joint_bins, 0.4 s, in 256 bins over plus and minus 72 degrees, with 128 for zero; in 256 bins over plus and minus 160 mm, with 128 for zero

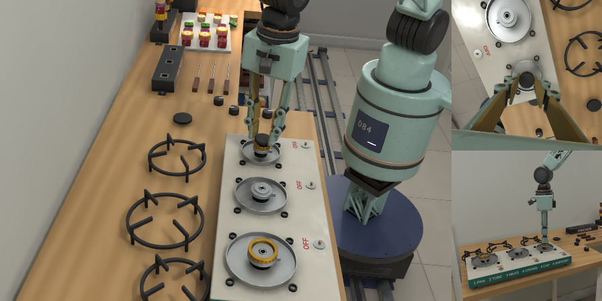R joints -4 27 112 0 41 -19, 709 46 128, 0 0 -100, 38 -93 0, 39. Torso joints 28. Base. Camera 1406 683 743, -54 -60 -59, -77 63 7

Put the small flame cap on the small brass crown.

128 129 129 128 127 128 46 128 128 128 128
